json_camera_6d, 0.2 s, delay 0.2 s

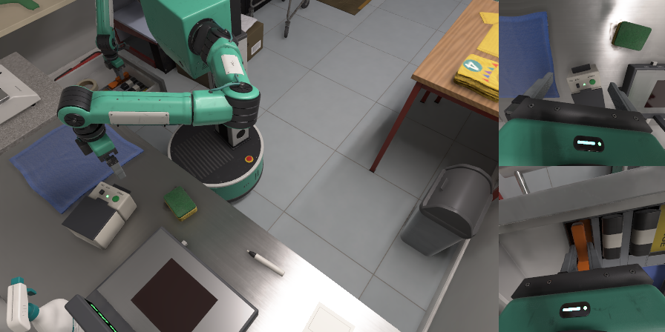R -698 -488 1777, 1 56 83, 77 52 -36, 21. L -381 -14 901, 1 56 83, 64 63 -44, 110. Base. Camera 1229, -1 -56 -83
{"right": {"position": [-0.698, -0.488, 1.777], "rotation": [0.636, -0.644, 0.424, 0.771, 0.523, -0.362], "gripper": 0.021}, "left": {"position": [-0.381, -0.014, 0.901], "rotation": [0.770, -0.531, 0.354, 0.638, 0.633, -0.438], "gripper": 0.110}, "base": [0.000, 0.000, 0.000]}

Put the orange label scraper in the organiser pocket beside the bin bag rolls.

{"right": {"position": [-0.698, -0.481, 1.786], "rotation": [0.637, -0.641, 0.428, 0.771, 0.520, -0.368], "gripper": 0.036}, "left": {"position": [-0.381, -0.014, 0.901], "rotation": [0.770, -0.531, 0.354, 0.638, 0.633, -0.438], "gripper": 0.110}, "base": [0.000, 0.000, 0.000]}
